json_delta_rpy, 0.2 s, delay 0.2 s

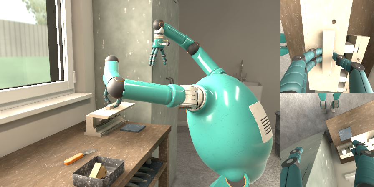R 436 -54 399, 0 0 -100, 0 100 0, 126, tips 0 -75 146, 12 74 147, -12 74 147. L 493 304 179, -1 1 -100, 95 30 -1, 19, tips 0 19 144, 12 -17 146, -12 -17 147. Base. Camera -485 1278 448, 62 -77 -15, -78 -63 0

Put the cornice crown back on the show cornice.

{"left": {"position": {"x": 45.9, "y": -26.5, "z": 1.6}, "grip": 0.03}}
